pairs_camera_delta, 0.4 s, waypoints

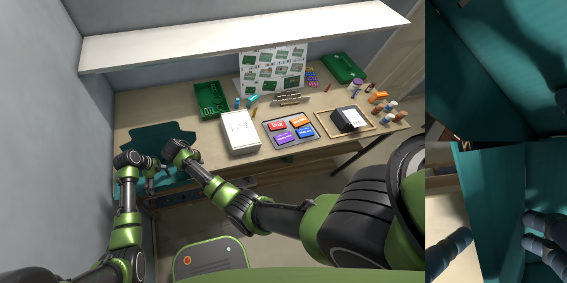R -112 121 959, -15 43 89, -96 13 -23, 44, tips 0 -30 145, 12 32 146, -12 30 146. L -233 197 906, 21 76 61, 42 -63 65, 108, tips 0 64 145, 12 -62 146, -12 -61 147. Base. Head -13 58. Camera 1707, 0 -53 -85

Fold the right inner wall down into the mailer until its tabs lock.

R: position x=+6 y=+0 z=+4 rotation rx=-1.4 ry=+1.3 rz=-0.8 grip=-13 thumb thumb_x=+0 thumb_y=+7 thumb_z=-1 index index_x=+0 index_y=-8 index_z=-1 middle middle_x=+0 middle_y=-8 middle_z=-1 | L: position x=+0 y=+12 z=+8 rotation rx=-4.0 ry=-1.1 rz=+0.9 grip=-1 thumb thumb_x=+0 thumb_y=+0 thumb_z=+1 index index_x=+0 index_y=+1 index_z=+0 middle middle_x=+0 middle_y=+0 middle_z=+0 | base forward=+0 left=+0 turn_left=+0.0
